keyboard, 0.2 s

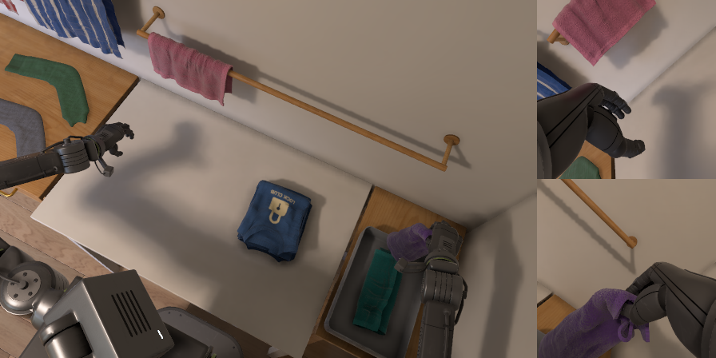R 458 896 291, 18 91 38, 39 -42 82, 2, tips 9 35 103, 14 50 105, 2 50 106, -11 44 102, -23 45 92. L -334 1036 583, 11 96 24, -42 26 -87, 43, tips 13 -12 105, 18 -67 105, 3 -68 105, -11 -68 102, -23 -69 92. Base. Camera 1999, 7 90 43, 100 -8 0

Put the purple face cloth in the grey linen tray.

R> d2 f12 w3 x2
